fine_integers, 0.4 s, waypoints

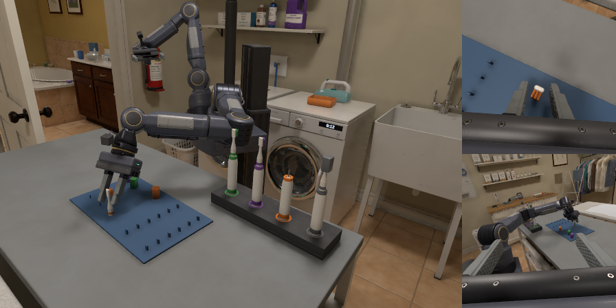R 316 -117 334, -5 100 -7, 100 5 -8, 110. L 542 598 55, 40 44 -81, 74 -67 0, 32. Base. Camera 508 1372 502, -35 -85 -40, -93 36 3
31617,-11676,33406,-12635,-12242,-10772,11000,54163,59788,5458,-25275,-11300,-8270,3208,0,0,0

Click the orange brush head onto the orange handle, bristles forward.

31656,-11687,33393,-12620,-12241,-10781,11000,54102,59811,2525,-25295,-11295,-8272,3208,-33,-28,-1
